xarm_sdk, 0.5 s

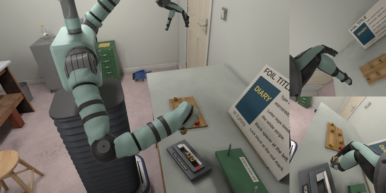R 381 -350 949, -9 7 -99, 62 78 0, 9, tips 13 25 104, 13 54 105, 6 38 53. L 465 -53 1310, 0 0 -100, -100 0 0, 81, tips 13 10 103, 18 -89 104, 3 -90 105. Base. Camera 140 -924 1554, 13 82 -56, 97 -22 -10
right.set_servo_cartesian([380.8, -349.8, 949.3, -180.0, -6.9, 141.5])
right.set_gripper_position(90)
right.move_thumb(12.6, 24.5, 104.1)
right.move_index(12.7, 53.6, 105.1)
right.move_middle(5.7, 37.8, 52.7)
left.set_servo_cartesian([464.7, -52.6, 1309.7, -179.9, 0.1, -90.0])
left.set_gripper_position(850)
left.move_thumb(12.7, 10.3, 103.3)
left.move_index(17.8, -89.0, 104.3)
left.move_middle(3.4, -89.5, 105.3)
base.move(0.0, 0.0, 0.0)

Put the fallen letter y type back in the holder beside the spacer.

right.set_servo_cartesian([370.1, -384.3, 941.4, -180.3, -30.0, 120.7])
right.set_gripper_position(0)
right.move_thumb(13.0, 32.4, 102.1)
right.move_index(13.8, 45.0, 102.7)
right.move_middle(5.7, 37.8, 52.6)
left.set_servo_cartesian([464.5, -52.6, 1309.7, -180.0, 0.0, -90.0])
